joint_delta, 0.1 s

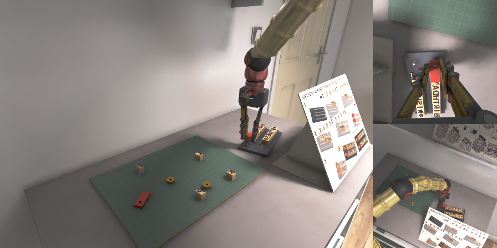R joints 34 41 25 68 -1 46 51, 613 -393 65, 0 -1 -100, 100 10 0, 24. Torso joints 244. Base. Camera 307 345 445, 59 -70 -40, -77 -64 -1

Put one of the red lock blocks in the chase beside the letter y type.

R500501501500500498500494 B500500500
